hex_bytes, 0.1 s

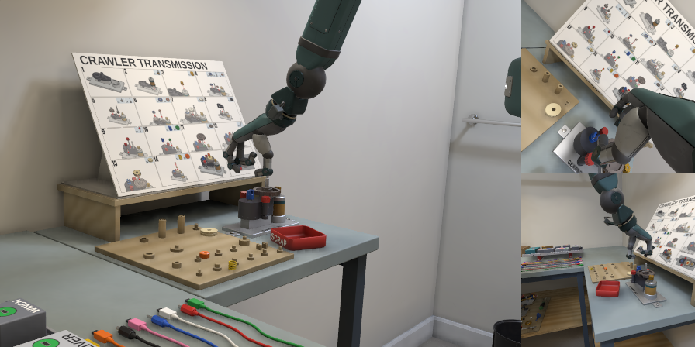R -16 220 1246, -2 100 0, -81 -1 59, 23, tips 16 20 107, 17 73 108, 6 44 74. Base. Camera 336, 1 17 99, 100 -5 0

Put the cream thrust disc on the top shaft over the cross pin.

8E28298917FB8277BCC05800800800800800800800800800800800800
